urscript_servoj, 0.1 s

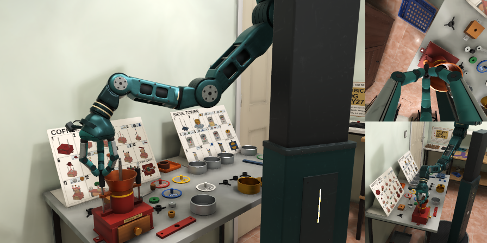R joints -92 40 64 15 -67 157, 31 572 207, 0 0 -100, 41 -91 0, 10, tips 0 -12 152, 12 7 152, -12 7 152. Torso joints 795. Base. Camera -766 576 481, 94 -29 -18, -30 -95 -2
servoj([-1.6086, 0.6929, 1.1202, 0.2667, -1.1652, 2.7369])
rq_move(238)
set_thumb([0.000, -0.012, 0.152])
set_index([0.012, 0.007, 0.152])
set_middle([-0.012, 0.007, 0.152])
set_torso([0.795])
set_base([0.000, 0.000, 0.0000])

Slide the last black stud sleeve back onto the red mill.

servoj([-1.6086, 0.6855, 1.0726, 0.2735, -1.1094, 2.7197])
rq_move(255)
set_thumb([0.000, -0.003, 0.148])
set_index([0.000, 0.000, 0.145])
set_middle([0.000, 0.002, 0.146])
set_base([0.000, 0.000, -0.0003])
